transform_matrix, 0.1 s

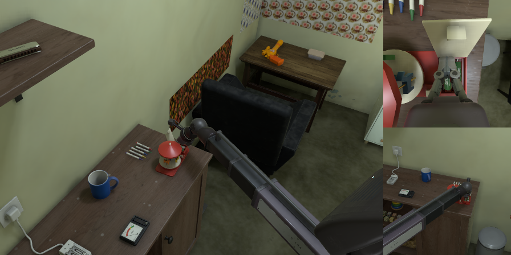R 826 303 34, 37 45 -82, 78 -63 1, 0. Camera -245 597 1163, 70 -24 -67, -29 -96 5
matrix: 0.507 0.780 0.366 0.826 0.638 -0.626 0.449 0.303 0.579 0.005 -0.815 0.034; gripper: 0.000

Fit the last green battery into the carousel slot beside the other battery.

matrix: 0.509 0.781 0.362 0.824 0.642 -0.624 0.445 0.302 0.573 0.006 -0.819 0.033
